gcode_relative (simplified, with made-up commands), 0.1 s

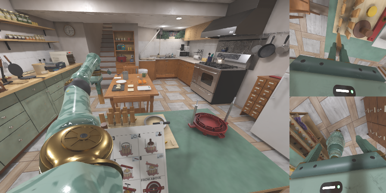R 298 -396 270, 0 1 -100, -57 -82 -1, 110. L 153 817 265, 0 0 -100, -37 -93 0, 11. Base. Head 61 26. Camera 108 81 561, 43 78 -45, 88 -48 0

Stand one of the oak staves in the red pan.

T2 G91 G1 X0.0 Y0.0 Z0.0 A0.0 B0.0 C0.0 S0.0
M100 (base) 2.2 -1.1 -0.1
